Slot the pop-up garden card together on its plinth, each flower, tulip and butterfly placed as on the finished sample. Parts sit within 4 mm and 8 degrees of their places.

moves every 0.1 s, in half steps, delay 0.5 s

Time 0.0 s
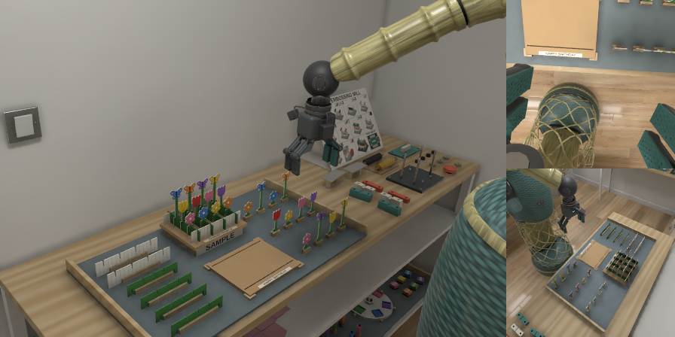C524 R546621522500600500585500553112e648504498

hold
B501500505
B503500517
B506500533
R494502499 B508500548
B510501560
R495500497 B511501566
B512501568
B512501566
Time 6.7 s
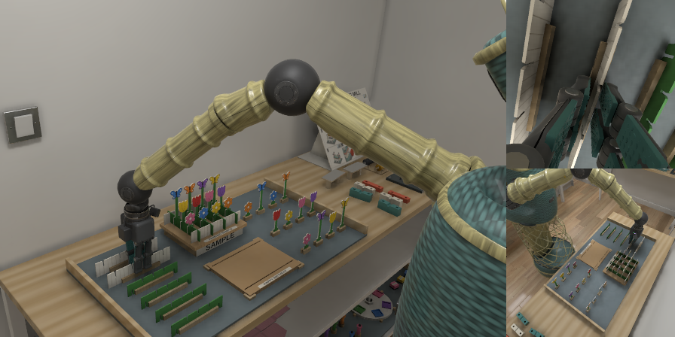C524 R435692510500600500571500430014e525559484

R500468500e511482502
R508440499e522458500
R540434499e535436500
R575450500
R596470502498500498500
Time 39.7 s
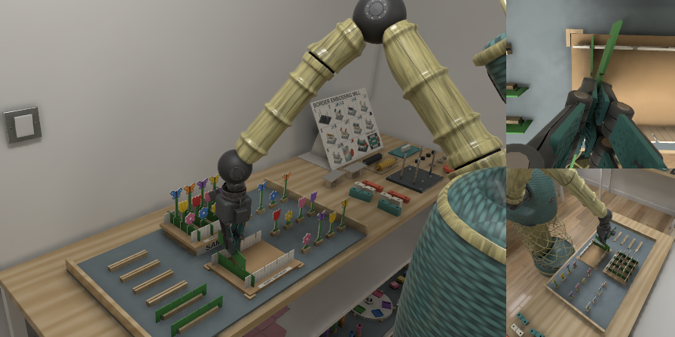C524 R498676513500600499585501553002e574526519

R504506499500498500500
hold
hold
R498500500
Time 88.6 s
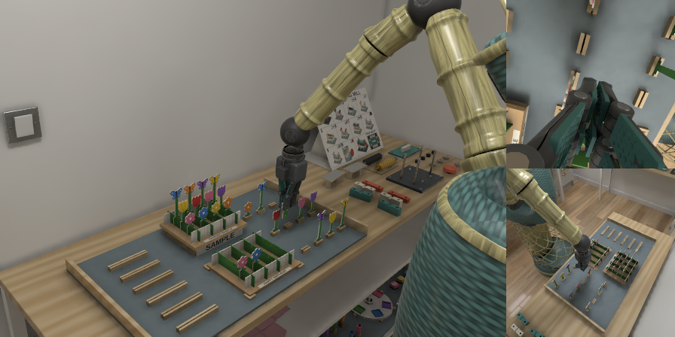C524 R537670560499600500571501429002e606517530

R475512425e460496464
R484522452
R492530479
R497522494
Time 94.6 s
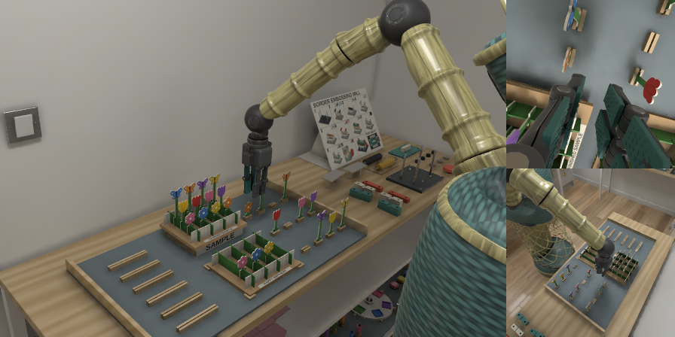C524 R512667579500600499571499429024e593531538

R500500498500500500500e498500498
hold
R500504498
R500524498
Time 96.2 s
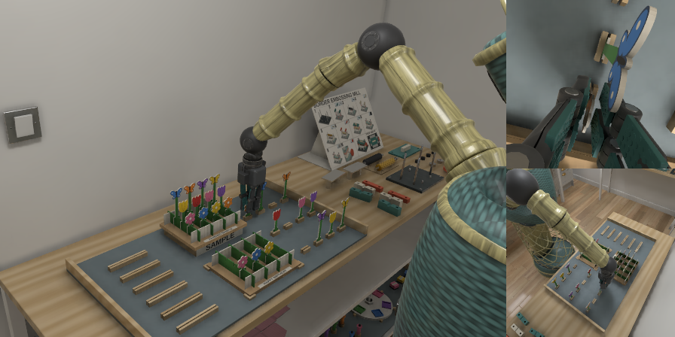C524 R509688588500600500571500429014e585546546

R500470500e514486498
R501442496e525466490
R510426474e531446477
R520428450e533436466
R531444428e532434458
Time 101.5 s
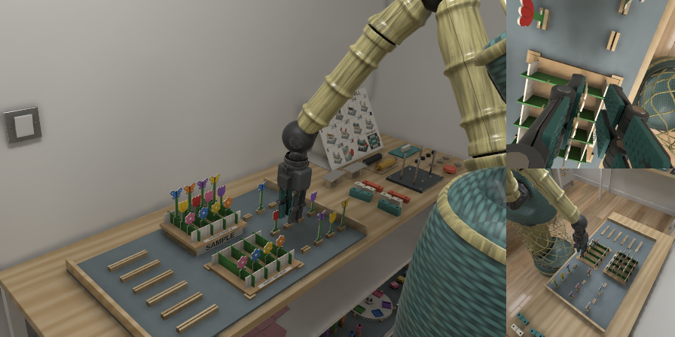C524 R537663535499600500571501429024e604507514

R580514566e557514525
R570528557e539518528
R556538545e519520529
R533542527e496520525
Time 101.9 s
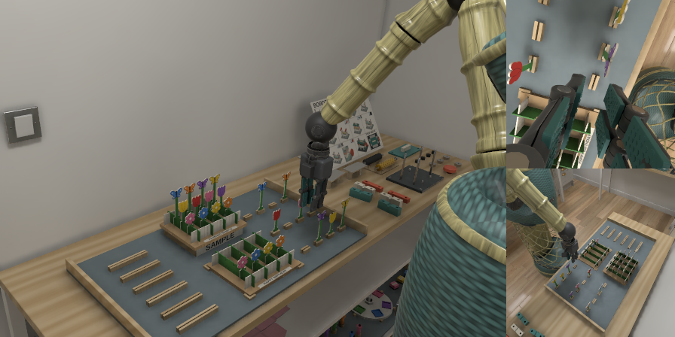C524 R554660549500600499572500430024e621507521

R512540510e479516520
R502526502
hold
hold
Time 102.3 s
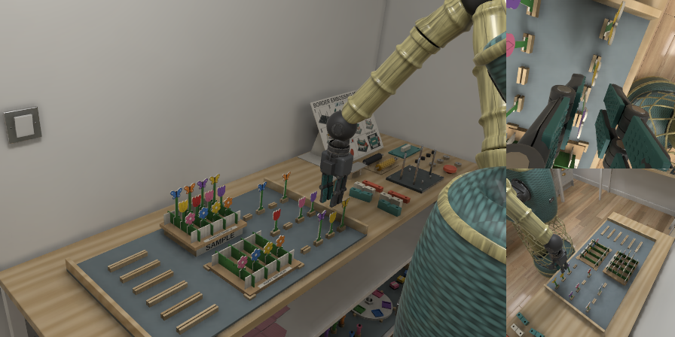C524 R572665563499600499572500430024e635510527

hold
R500522500
R500544500500502500490
R500548500
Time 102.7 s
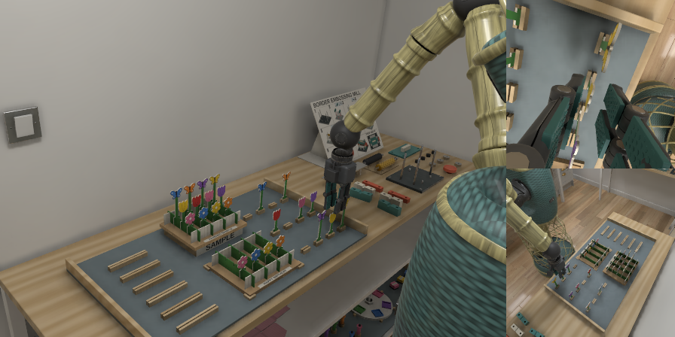C524 R575672566500600500572500430024e633514532

R500538498
R500520498e487512510
Re499504504
hold
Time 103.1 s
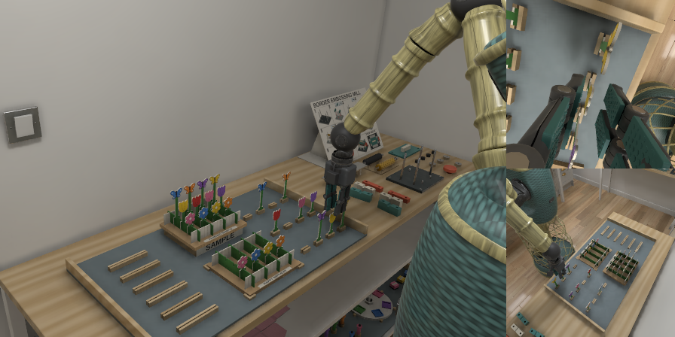C524 R575674566500600500571500430024e632514533

R500498498500500500486
hold
hold
hold
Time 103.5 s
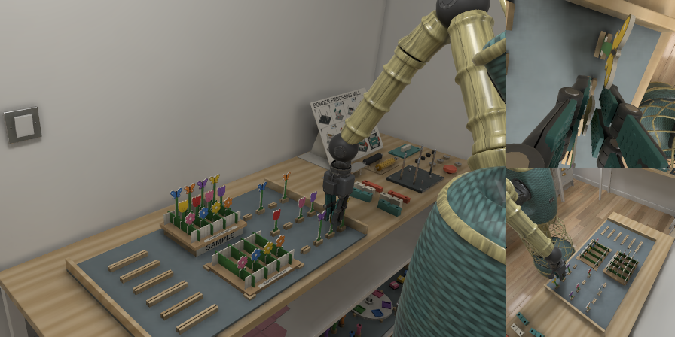C524 R575681566500600500571500429014e626518536

R500500500
hold
hold
R500470500
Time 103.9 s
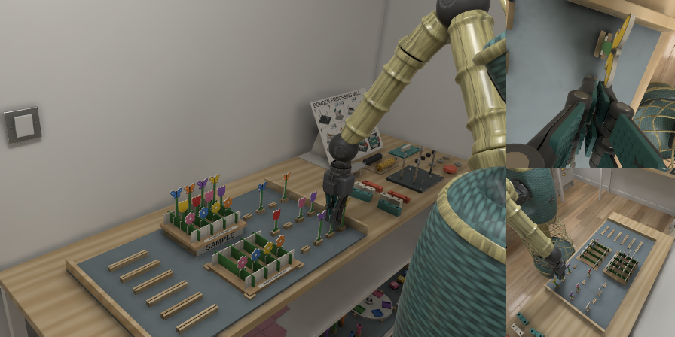C524 R575681566500600500571500429002e626518536

R496440499e540472473
R483420495e545466464
R466418489e526468463
R436444482e488478474
R412476472e447494486
R404496459e427500490
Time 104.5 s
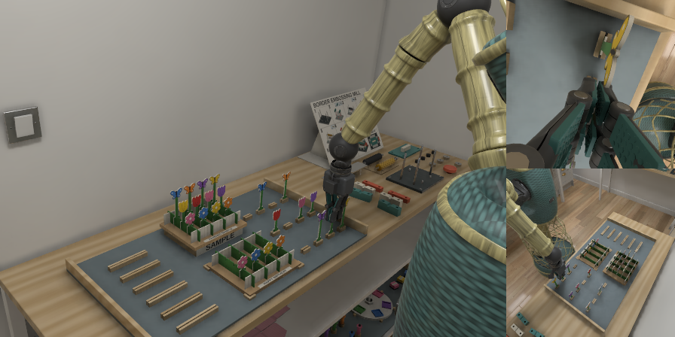C524 R575681566500600500571500429002e627517535

R407500451e427500486
R411498442e430498479
R417500437e431498477
R416500433e433498473
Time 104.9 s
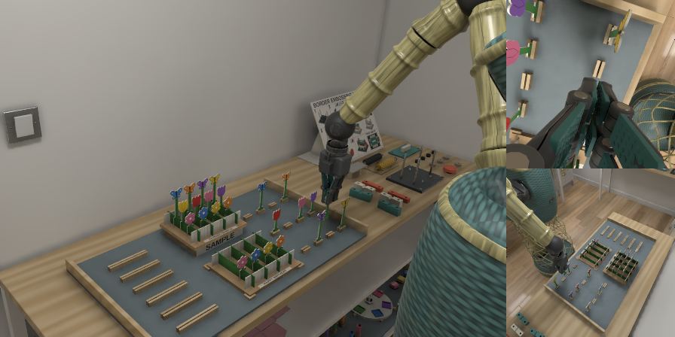C524 R568663564500600500571500429002e632511528

R418500431500500502500e434500470
R420500430e436500468
R421500428e436500466
R425500427e438502466
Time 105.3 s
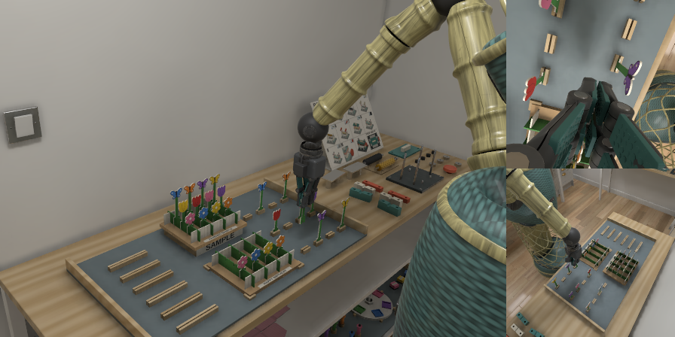C524 R550663556501600500571499429002e615510524

R425500425e439504463
R425500427e441506461
R427504427e441510461
R432508432e445512464
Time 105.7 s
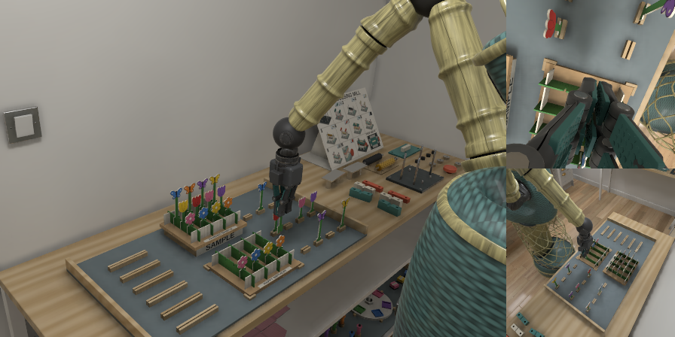C524 R530663540501600501571500429002e600510517

R439512439e448514470
R461520460
R480526479
R493520495
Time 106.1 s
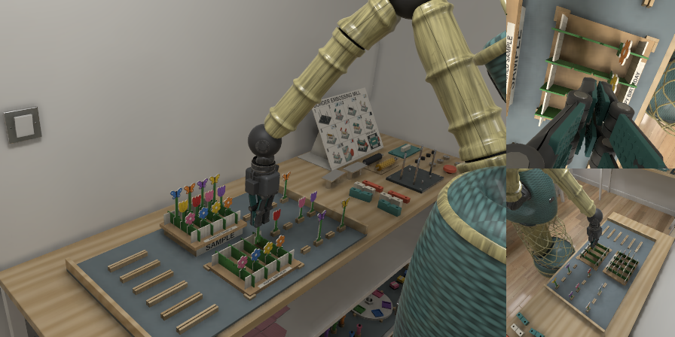C524 R513663524500600501571500429002e586510508

R500508500500498500500
hold
R500498498500500500500
R500500500
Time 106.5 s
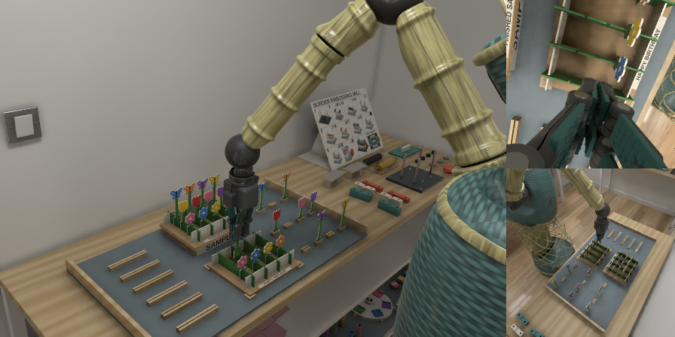C524 R501666511501600501571500430002e574513501

R502504500
R502506498500502500500
R502508498
R500510498
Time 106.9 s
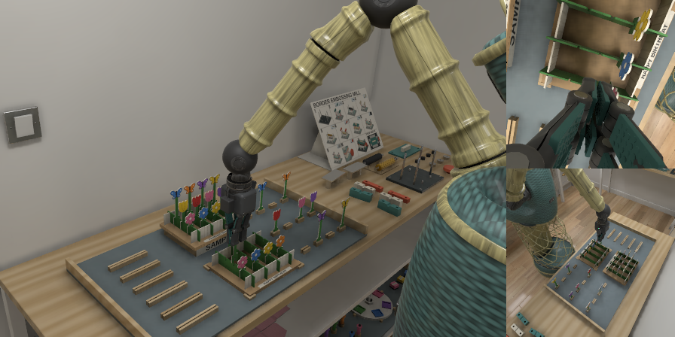C524 R500668511500600500571500430002e572514501

R500512500
R500512500
R500512500
R500510500
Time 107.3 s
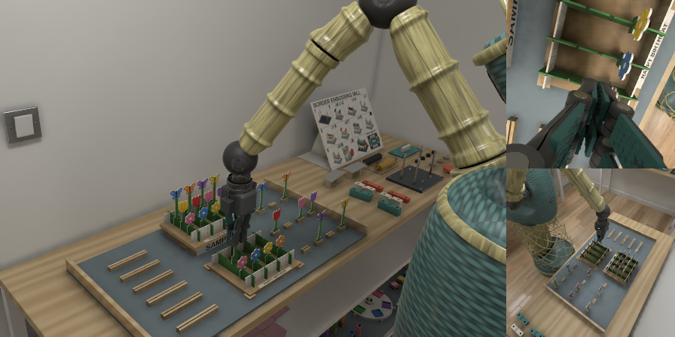C524 R500669511500600500571500430002e572515501

R500510500
R500512498
R500512498
R500508498
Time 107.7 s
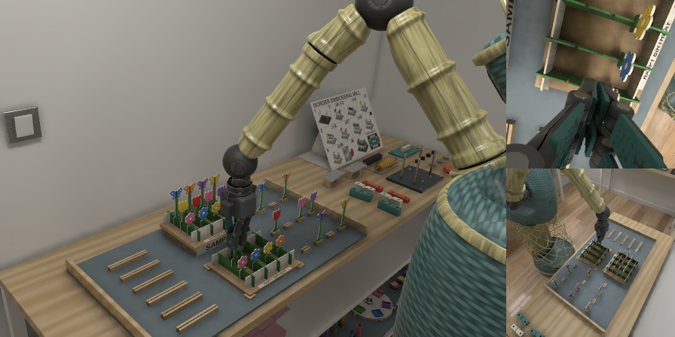C524 R500672510500600500571500429002e570516501

R500504500
hold
hold
R500500498500500500510
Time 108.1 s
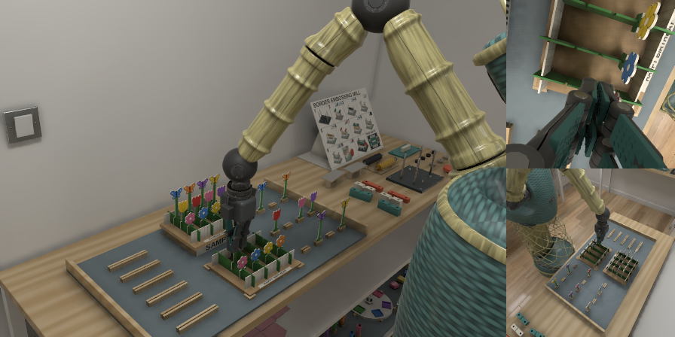C524 R500674510500600500571500429002e568517501

R500500498500500500508
hold
hold
hold
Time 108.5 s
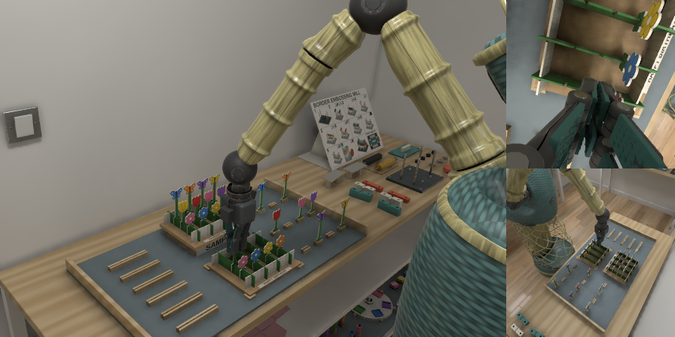C524 R500675510500600500571500429002e567518501

hold
hold
hold
R500472500e520486501
